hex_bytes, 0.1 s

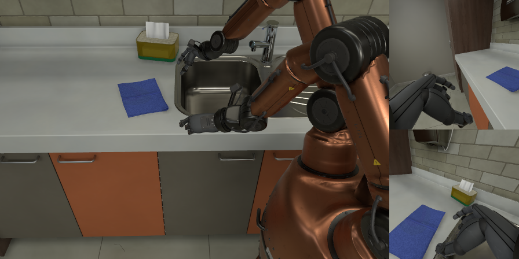R -45 610 1037, -61 79 -11, -19 -1 98, 40, tips 12 3 104, 13 76 105, 5 36 62, -8 34 55. L 3 614 719, -23 74 63, 96 9 25, 40, tips 13 -3 105, 13 -75 105, 6 -36 62, -9 -34 55. Camera 1665, 1 66 75, 100 -1 0

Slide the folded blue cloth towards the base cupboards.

done
